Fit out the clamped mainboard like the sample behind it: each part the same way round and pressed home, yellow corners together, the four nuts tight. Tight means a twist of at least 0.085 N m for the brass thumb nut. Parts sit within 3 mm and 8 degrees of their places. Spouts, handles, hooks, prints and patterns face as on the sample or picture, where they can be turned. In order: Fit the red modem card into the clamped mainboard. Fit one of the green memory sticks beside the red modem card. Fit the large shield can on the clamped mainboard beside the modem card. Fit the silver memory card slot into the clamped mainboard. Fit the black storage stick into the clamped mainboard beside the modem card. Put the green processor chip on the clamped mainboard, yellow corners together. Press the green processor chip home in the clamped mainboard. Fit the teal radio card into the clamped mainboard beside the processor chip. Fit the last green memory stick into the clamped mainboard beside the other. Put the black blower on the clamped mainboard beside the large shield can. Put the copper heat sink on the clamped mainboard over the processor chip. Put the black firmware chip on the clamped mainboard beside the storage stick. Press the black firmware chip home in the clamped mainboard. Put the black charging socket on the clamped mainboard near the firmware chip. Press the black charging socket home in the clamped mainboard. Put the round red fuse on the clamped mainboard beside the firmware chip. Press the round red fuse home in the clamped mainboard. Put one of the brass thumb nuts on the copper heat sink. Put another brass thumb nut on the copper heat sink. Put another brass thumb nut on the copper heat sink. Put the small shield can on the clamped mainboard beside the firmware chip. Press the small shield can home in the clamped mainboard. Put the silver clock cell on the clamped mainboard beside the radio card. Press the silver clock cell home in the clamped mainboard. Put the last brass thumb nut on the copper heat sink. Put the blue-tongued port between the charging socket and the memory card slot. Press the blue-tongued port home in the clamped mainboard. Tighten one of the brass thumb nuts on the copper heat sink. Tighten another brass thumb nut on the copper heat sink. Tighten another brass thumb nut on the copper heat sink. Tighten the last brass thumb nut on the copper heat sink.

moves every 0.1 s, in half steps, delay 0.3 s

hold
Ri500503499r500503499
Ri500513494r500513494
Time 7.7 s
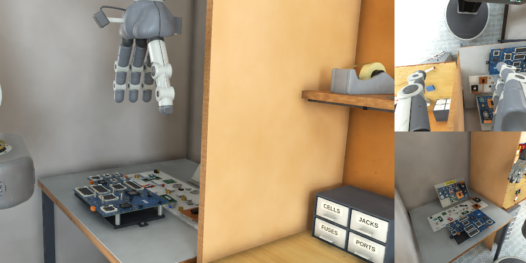C510 R479520442500600500454500589152t500408676i530590678m500590678r470590678e389423412

Ri500521490r500521490
Ri500528482r500528482
Ri500521485r500521485
Ri500512490r500512490
hold
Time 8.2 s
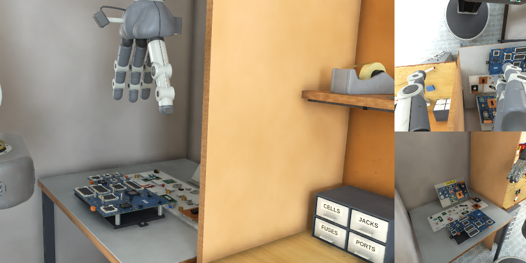C510 R479520442500600500454500589152t500408676i530606671m500590678r470606671e389423412

Ri500508494r500508494
Ri500507494r500507494
Ri500505496r500505496 B497500504
Ri500503497r500503497 B488500514
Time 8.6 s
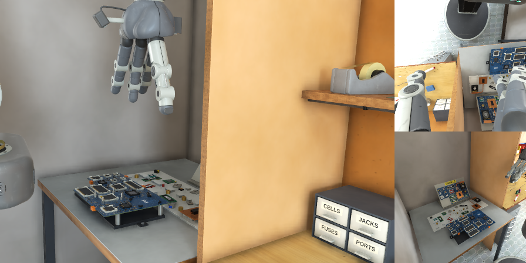C510 R479520442500600500454500589152t500407676i530618663m500590678r470618663e389423412

B475499528
R494498499 B463499542
Ri500504497r500504497 B454498552
B446497562
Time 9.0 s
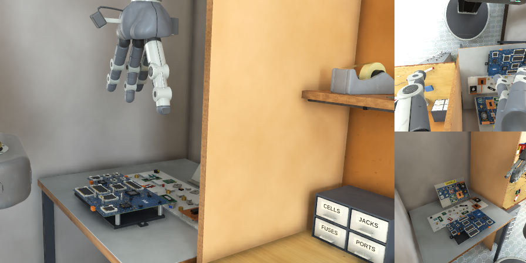C510 R473520443499600500450500587152t500407676i530622659m500590678r470622659e384423410

R498500501i500503497r500503497 B440496568
Ri500501499r500501499 B437496571
B437496571
B438496570
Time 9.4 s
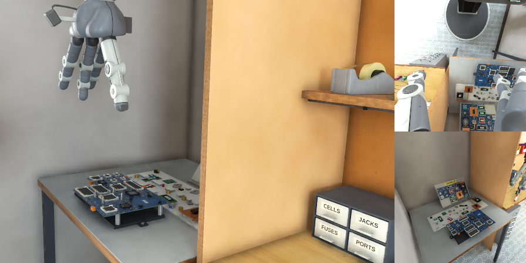C510 R451520446500600500437500578152t500407676i530624657m500590678r470624657e371423401

B442496565
B449497557
R502500500 B458498546
B469499535
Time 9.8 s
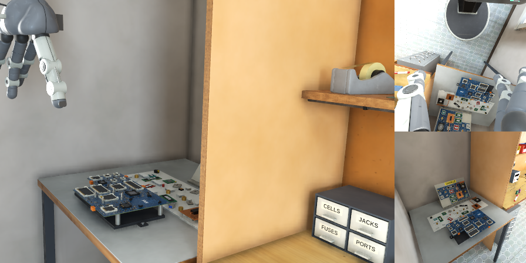C510 R419520443500600500422500562152t500407676i530625657m500590678r470625657e351423382

R504500502 B480499522
R504500502 B492499509
B505499503
B518499504
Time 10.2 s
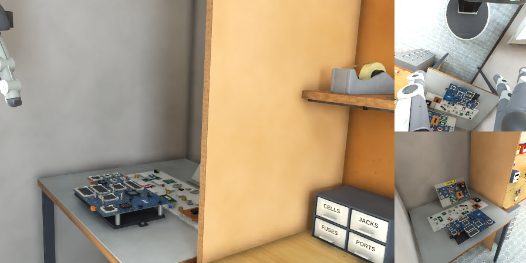C510 R400520438500600500414500552152t500407676i530625657m500590678r470625657e340423367

B529500509
B539500513
B548500514
B555500515
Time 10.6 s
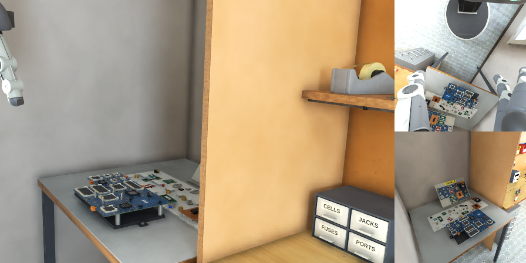C510 R402520442500600500414500551152t500407676i530625657m500590678r470625657e341423368

B560501516
B563501517
B565501516
B564501515
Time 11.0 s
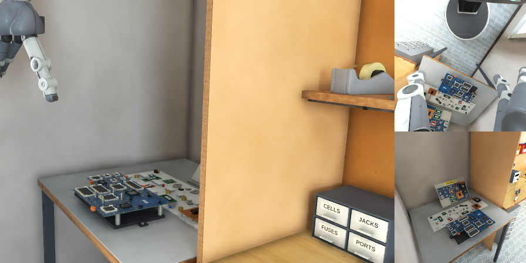C510 R410520463500600500412500548152t500407676i530625657m500590678r470625657e351423385

B560501514
B554501513
B547501511
B538501508
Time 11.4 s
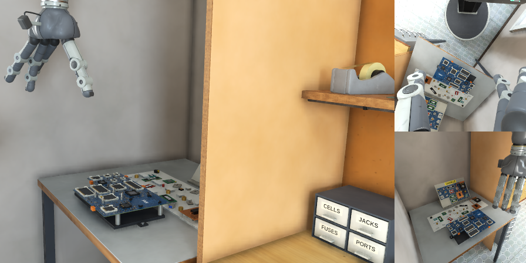C510 R420520491500600500410500544152t500407676i530625657m500590678r470625657e364423410

B527500505
B515500502
hold
hold
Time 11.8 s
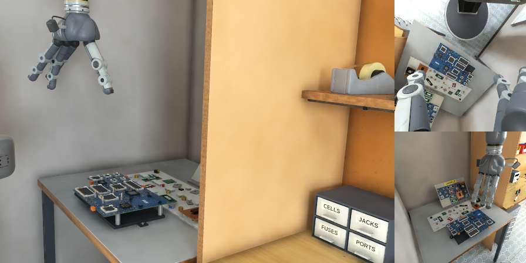C510 R426520511500600500409500541152t500407676i530625657m500590678r470625657e373423430

hold
hold
hold
R500500498
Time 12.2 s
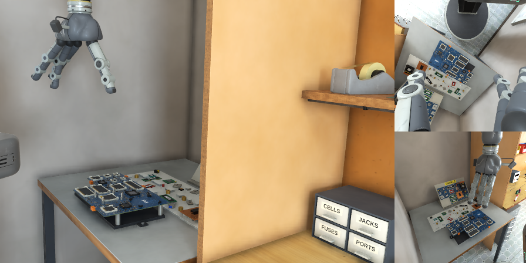C510 R426520512500600500408500540152t500407676i530625657m500590678r470625657e375423433

hold
hold
hold
E495500
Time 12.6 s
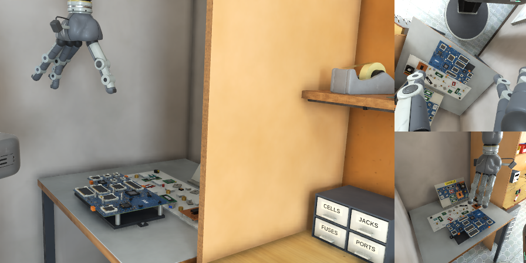C510 R426520512500600500409500541152t500407676i530625657m500590678r470625657e375423433

E477500
E447500
E414500
E385500
E366500
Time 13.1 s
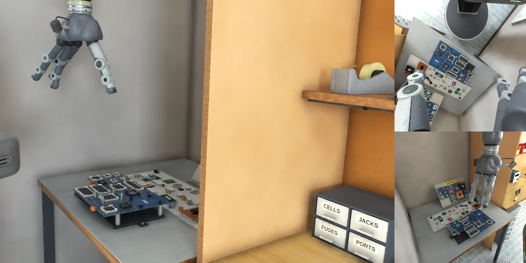C510 R426520512500600500409500541152t500407676i530625657m500590678r470625657e375423433

E360500
E366500
E385500
E415500
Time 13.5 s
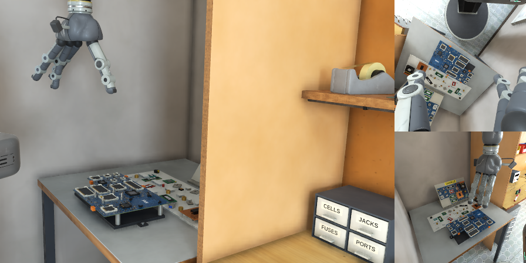C510 R426520512500600500409500541152t500407676i530625657m500590678r470625657e375423433

E450500
hold
hold
hold
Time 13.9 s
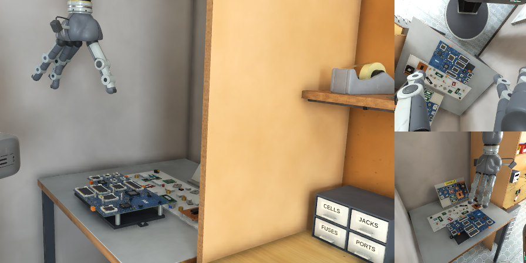C510 R426520512500600500409500541152t500407676i530625657m500590678r470625657e375423433

hold
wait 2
R507512507500504500500t500505500m500495500
R517528514500508500500t500512500m500488500
R530548524500514500500
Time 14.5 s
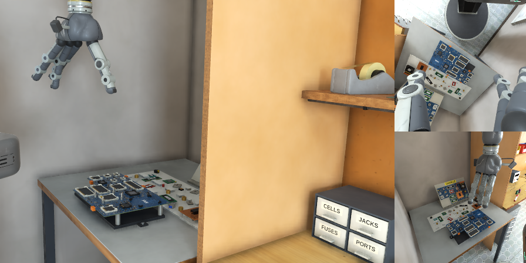C510 R426520512500600500409500541152t500407676i530625657m500590678r470625657e375423433

R539562532500520500500t500510499m500490499
R548578540500526500500t500508499m500491499
R553588546501530498500t500507500m500496500
R557594549501534498500
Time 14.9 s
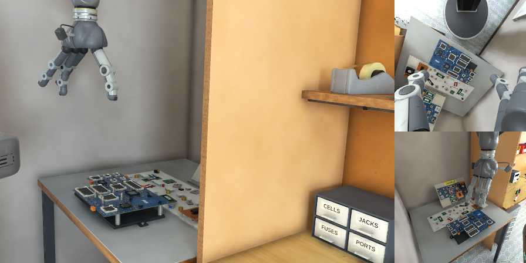C510 R431528516500600499412500548137t500418676i530625657m500579679r470625657e379421444

R558594547503534499500t500506502i500497503m500483502r500497503
R555588543503532499500t500498500i500499500m500497500r500499500
R550580540502526497500t500501499
R539562532502520497500t500501499
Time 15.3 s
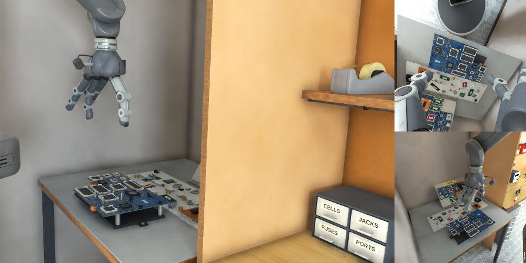C510 R441544525499600499424500565125t500425676i530625657m500573678r470625657e388423461

R526542522504512498500i500505496r500505496
R515520510503506499500i500505496r500505496
R503506502
R499500502501500498500i500503497r500503497
